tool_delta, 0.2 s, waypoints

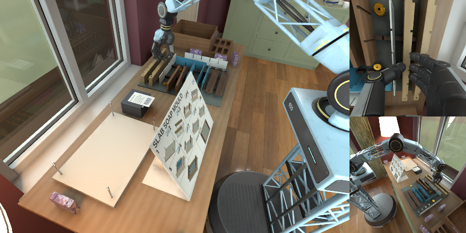R -42 620 1111, -9 99 4, -94 -10 32, 7, tips 0 -17 175, 30 14 177, 0 14 177, -30 13 177. Base. Camera 726, 4 72 70, 100 -6 0

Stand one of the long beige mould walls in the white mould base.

R500500500500500499493t500507498i500497500m500497500r500497500 B500500500
